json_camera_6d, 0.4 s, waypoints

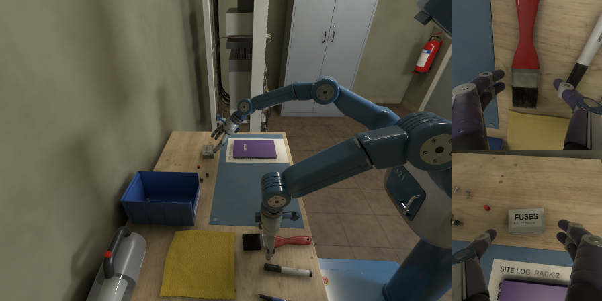R -50 -38 1124, -61 66 43, -7 -59 81, 101, tips 0 -60 146, 12 58 147, -12 59 147. L 127 277 730, 2 76 65, 0 65 -76, 81, tips 0 54 146, 12 -44 147, -12 -44 146. Camera 683, -3 -81 -58
{"right": {"position": [-0.050, -0.038, 1.124], "rotation": [-0.787, -0.467, -0.404, -0.065, -0.587, 0.807], "gripper": 0.101, "thumb": [0.000, -0.060, 0.146], "index": [0.012, 0.058, 0.147], "middle": [-0.012, 0.059, 0.147]}, "left": {"position": [0.127, 0.277, 0.730], "rotation": [1.000, -0.012, -0.016, -0.004, 0.647, -0.763], "gripper": 0.081, "thumb": [0.000, 0.054, 0.146], "index": [0.012, -0.044, 0.147], "middle": [-0.012, -0.044, 0.146]}}

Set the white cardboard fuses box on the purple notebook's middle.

{"right": {"position": [-0.049, -0.038, 1.124], "rotation": [-0.786, -0.468, -0.404, -0.066, -0.587, 0.807], "gripper": 0.101, "thumb": [0.000, -0.060, 0.146], "index": [0.012, 0.059, 0.147], "middle": [-0.012, 0.059, 0.147]}, "left": {"position": [0.119, 0.227, 0.672], "rotation": [0.995, 0.074, 0.065, -0.001, 0.673, -0.740], "gripper": 0.072, "thumb": [0.000, 0.045, 0.146], "index": [0.012, -0.045, 0.147], "middle": [-0.012, -0.044, 0.147]}}
